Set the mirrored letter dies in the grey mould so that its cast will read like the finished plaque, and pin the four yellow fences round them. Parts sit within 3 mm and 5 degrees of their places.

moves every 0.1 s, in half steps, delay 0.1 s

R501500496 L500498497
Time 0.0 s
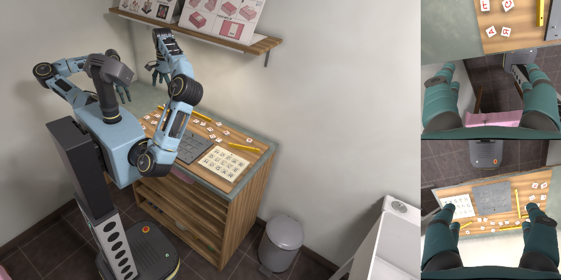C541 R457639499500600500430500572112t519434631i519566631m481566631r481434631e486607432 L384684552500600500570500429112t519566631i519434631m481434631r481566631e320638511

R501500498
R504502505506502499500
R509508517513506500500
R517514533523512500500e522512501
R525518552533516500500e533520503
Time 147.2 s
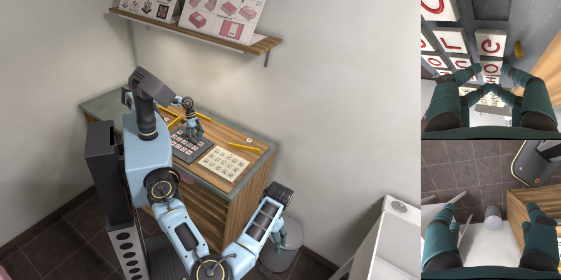C541 R560706361500600500426500568112t519434631i519566631m481566631r481434631e511659303 L493734523527590464561513578027t518522630i519479630m481495626r481505626e404672532

L498500499504500498500t500480492i500533484m500519488r500481488
L497498498506500495500t500493498i500512496m500507497r500493497
L497498498506500495500t500501500i500499500m500499500r500501500
Lt500503500i500497500m500497500r500503500
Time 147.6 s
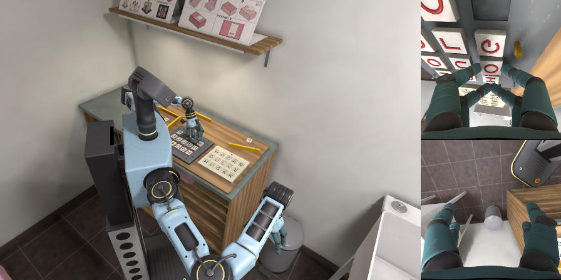C541 R560706361500600500426500568112t519434631i519566631m481566631r481434631e511659303 L493734523528590466561510578029t518522630i519478631m481494626r481506626e402672532

L498500499502500497500t500505500i500495500m500495500r500505500
Lt500506501i500494500m500486503r500514503
Lm500484504r500516504
Lt500500501i500499501m500485504r500515504
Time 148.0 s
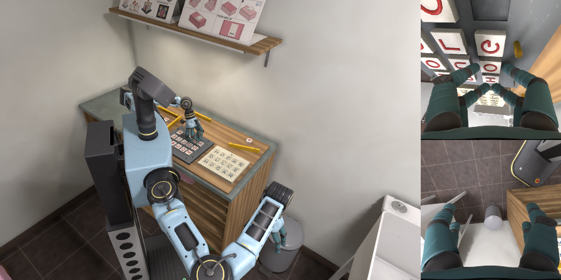C541 R560706361500600500426500568112t519434631i519566631m481566631r481434631e511659303 L493734523529590468561508579039t518528630i519473631m481486628r481514628e402672531

Li500501500m500490502r500510502
L498498499m500494501r500506501
L498488499
L501476498t501500500
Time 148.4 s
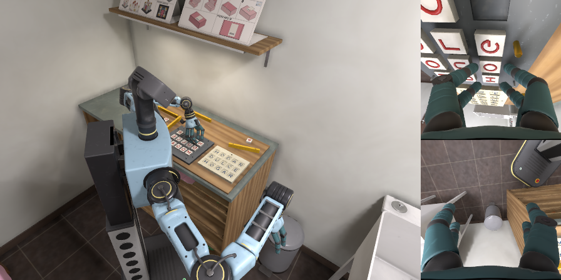C541 R560706361500600500426500568112t519434631i519566631m481566631r481434631e511659303 L493734523529590468561508579039t518528631i519472631m481475631r481525630e402672531

L517460501502498501500e515502509
L538450504
L568452507503496502500
L597460509505494504500
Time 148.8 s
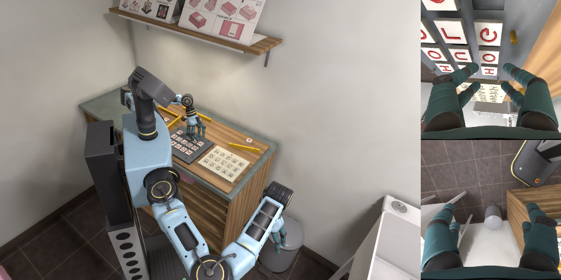C541 R560706361500600500426500568112t519434631i519566631m481566631r481434631e511659303 L496728523529590469561508579039t519527631i519473631m481473631r481527631e404672532

L621474513506492502500t499500500
L634484513506492502500
L639494514509492502500
L639498514509492502500
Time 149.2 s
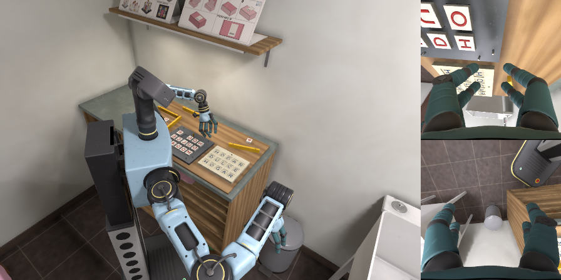C541 R560706361500600500426500568112t519434631i519566631m481566631r481434631e511659303 L515723526528592472558507581039t519528631i519473631m481473631r481527631e423664542

L640502515509490502500e651450500
L640504515509490502500
L642508516509490502500
L642510516509492502500
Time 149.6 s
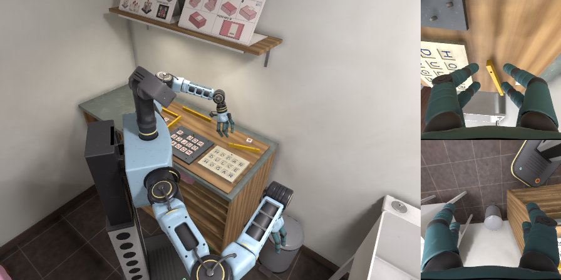C541 R560706361500600500426500568112t519434631i519566631m481566631r481434631e511659303 L542724529526594478553505585039t518528631i519473631m481473631r481527631e456654542

L640514515509492502500
L631514513509492502500
L613514511508492499500
L587516509506494499500
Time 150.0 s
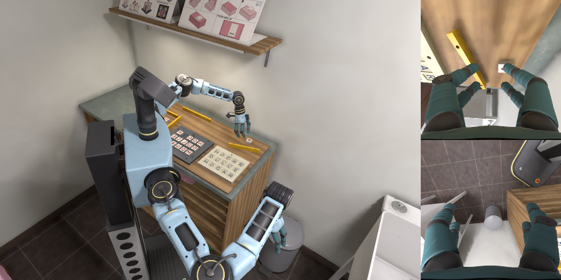C541 R560706361500600500426500568112t519434631i519566631m481566631r481434631e510659303 L564726531525595482550503587039t518528631i519473631m481473631r481527631e475656534

L554514506504496498500
L528510504
hold
L500502503
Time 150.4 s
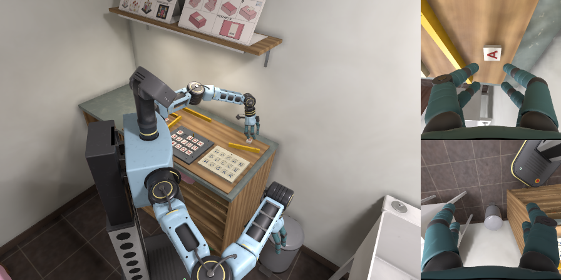C541 R560706361500600500426500568112t519434631i519566631m481566631r481434631e510659303 L576728532525596485548501588039t518528631i519473631m481473631r481527631e488660524

hold
hold
hold
hold
hold
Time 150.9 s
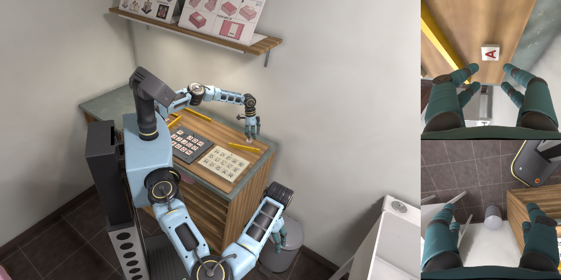C541 R560706361500600500426500568112t519434631i519566631m481566631r481434631e510659303 L576728532526596486547501588039t518528631i519473631m481473631r481527631e488660524

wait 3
L493514500i500499500m500499500r500501500
L493530500503498500500
L493544500
L494544501
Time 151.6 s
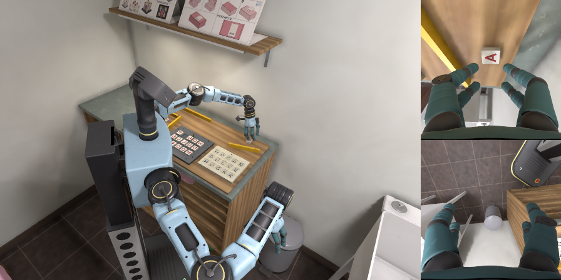C541 R560706361500600500426500568112t519434631i519566631m481566631r481434631e510659303 L576732532526596486547500588039t518528631i519472631m481473631r481527631e488661524

L496536499
L496524499
L496512499
hold
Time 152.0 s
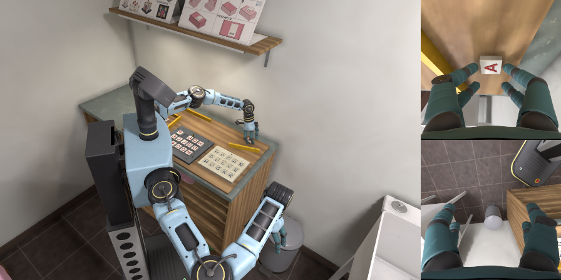C541 R560706361500600500426500568112t519434631i519566631m481566631r481434631e510659303 L576738532526596487547499588039t518528631i519472631m481473631r481527631e489664524

hold
hold
Lt500494500i500505500m500505500r500495500
Lt500489500i500511500m500511500r500489500
Li500511500
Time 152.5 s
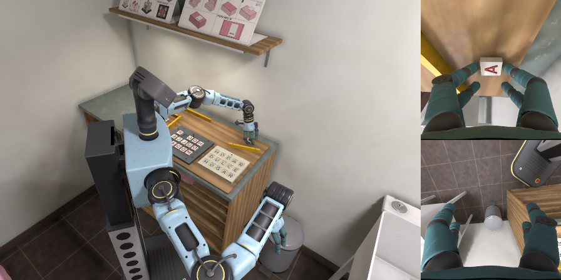C541 R560706361500600500426500568112t519434631i519566631m481566631r481434631e510659303 L575738532526596487547499588032t518523631i519475631m481476631r481524631e488665524

Lt500493497i500511497m500510497r500490497
Lt500484493i500526489m500522490r500478490
L498500499t500475487i500539478m500532480r500468480
L498496499t500474488i500539478r500472483
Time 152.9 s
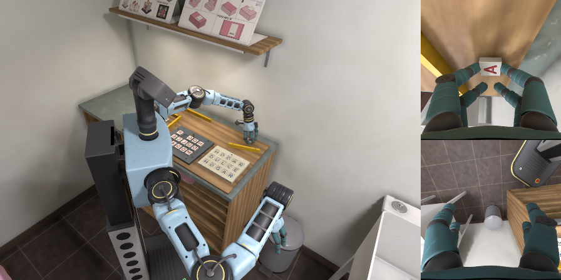C541 R560706361500600500426500568112t519434631i519566631m481566631r481434631e510659303 L575738532526596487547499588028t518521630i519477631m481491626r481509626e488665524

L496484499t500471487i500542476m500522486r500478486
L491466498500504500500t501472487
L474446495498518499500i500542475
L452432491500536497500
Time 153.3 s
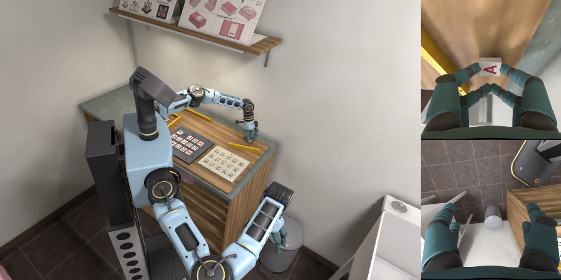C541 R560706361500600500426500568112t519434631i519566631m481566631r481434631e510659303 L574734532525596486549499587027t519520630i519477631m481495625r481505625e487662526

L414430487498562496500
L379438483498588496500e405462561
L356450480495606496500e396476556
L345460481495618496500
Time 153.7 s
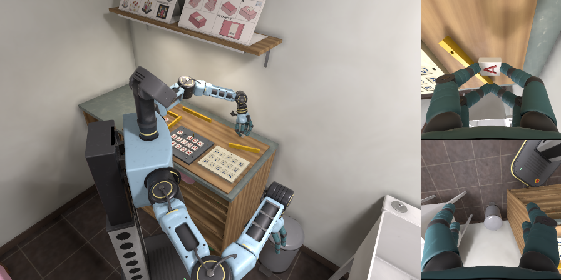C541 R560706361500600500426500568112t519434631i519566631m481566631r481434631e510659303 L560724530521595478577498563027t519520630i519477631m481495625r481505625e476657534

L345470484494622498500
L346474490494624498500
L350480495493624500500
L353482500492624501500
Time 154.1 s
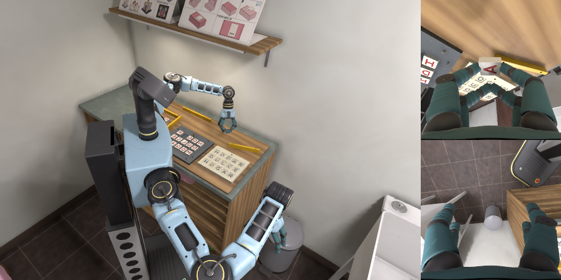C541 R560706361500600500426500568112t519434631i519566631m481566631r481434631e510659303 L533719527503594467600496497027t519520630i519477631m481495625r481505625e458656541

L360490505492624504500
L364496509492624504500
L369502515494624505500
L373508518494622505500
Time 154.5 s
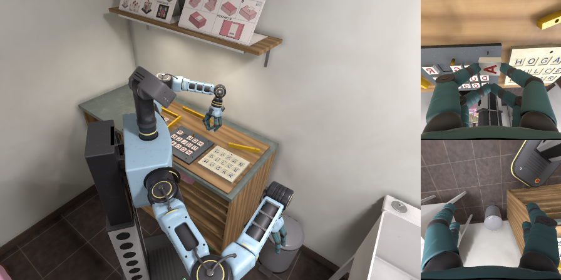C541 R560706361500600500426500568112t519434631i519566631m481566631r481434631e510659303 L509717528478593471572495431027t519520630i519477631m481495625r481505625e446658543

L380514521494622508500
L386518523495622509500
L392522525498624509500
L399526526498620509500
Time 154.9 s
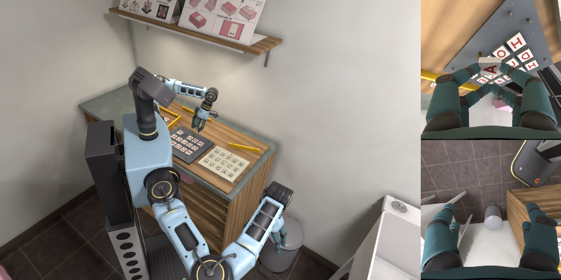C541 R560706361500600500426500568112t519434631i519566631m481566631r481434631e511659303 L486720533460591495499494400027t519520630i519477631m481495625r481505625e432662543

L413528524498608509500
L427530522500592507500t499473488i501542475
L452530516501566506500i501542475
L471528508500540503500i501542475
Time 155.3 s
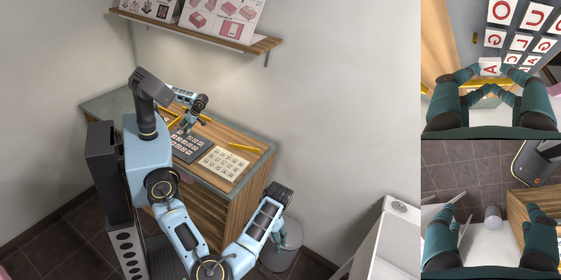C541 R560706361500600500426500568112t519434631i519566631m481566631r481434631e511659303 L474725538460590516449493414027t519520630i519477631m481495625r481505625e423664542

L488524503i501542475
L494520501i501542475
L497512500i501542475
L497506500500500500500i501542475
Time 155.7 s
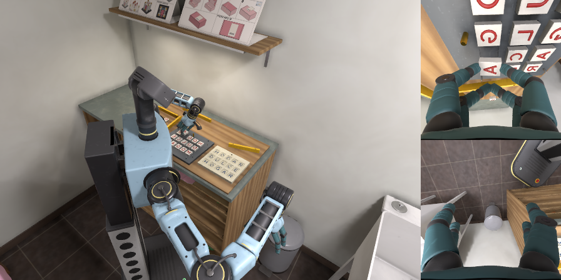C541 R560706361500600500426500568112t519434631i519566631m481566631r481434631e511659303 L472729539461590521439492421027t518520630i519477631m481495625r481505625e419665540

Li501542475
Li501542475
L498498499i501542474
Li501542474
Li501543474
Li501543474
L501498498i501543474
Li501543474
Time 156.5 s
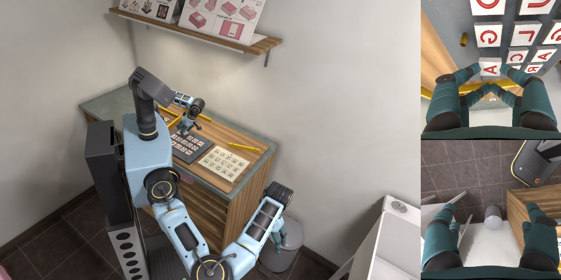C541 R560706361500600500426500568112t519434631i519566631m481566631r481434631e511659303 L472729539461590521439492421027t518520630i519477631m481495625r481505625e419665540

Li501543474
L498500499i501543474
Li501543474
Li501543474
L497504498i501543474
L496512499i501543474
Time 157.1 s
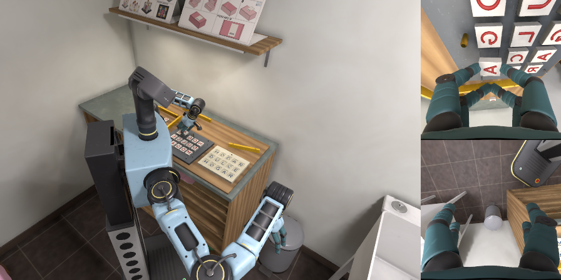C541 R560706361500600500426500568112t519434631i519566631m481566631r481434631e511659303 L472729538461590521439492421027t518520630i519477631m481495625r481505625e420665541

L496520499498498499500i501543474
L497522500i501543474
L498518499i501543474
L498514499i501543474
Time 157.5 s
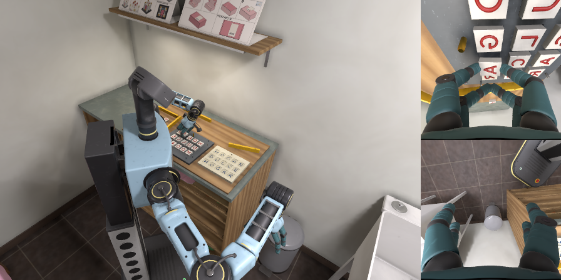C541 R560706361500600500426500568112t519434631i519566631m481566631r481434631e511659303 L472733538461590520440492421027t518520630i519477631m481495625r481505625e420665541

L501508498i501543474
L503504500i501543474
L506502499i501543474
Li501543474
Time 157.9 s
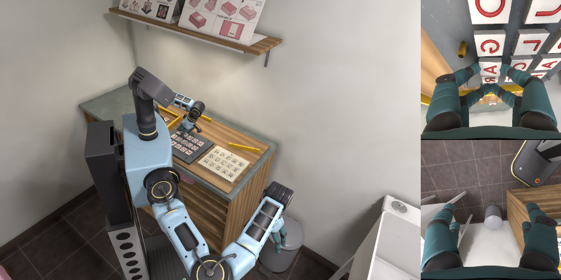C541 R560706361500600500426500568112t519434631i519566631m481566631r481434631e511659303 L472734538461590520440492420027t518520630i519477631m481495625r481505625e421665541

Li501543474
Li501543474
Li501543474
Li501543474
Lt500486496i501524491m500512494r500489494
L498500499t500499500i500499500m500499500r500499500
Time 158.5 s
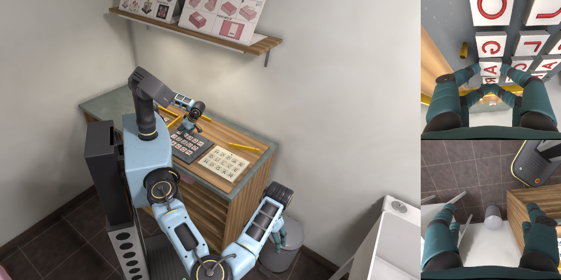C541 R560706361500600500426500568112t519434631i519566631m481566631r481434631e511659303 L472734538461590520440492420027t518521630i519478631m481495625r481505625e421665541

Lt500502500i500498500m500498500r500502500
Lt500504499i500496500m500496500r500504500
Lt500505500i500495500m500489502r500512502
Lt500506500i500494500m500486504r500515504
